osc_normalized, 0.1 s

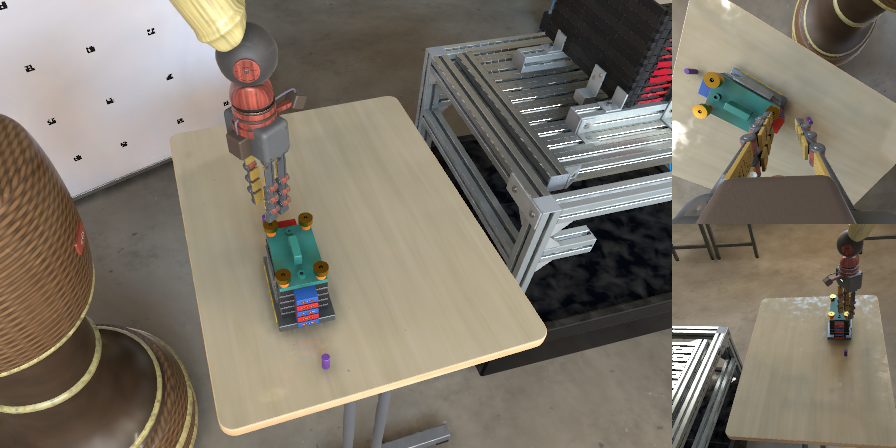R 533 -42 866, 1 1 -100, -59 80 0, 36. Camera 512 -713 1538, 14 66 -74, 98 -20 1

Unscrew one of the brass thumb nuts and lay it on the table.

[0.000, -0.039, -0.003, 0.001, 0.001, -0.037, 0.45]
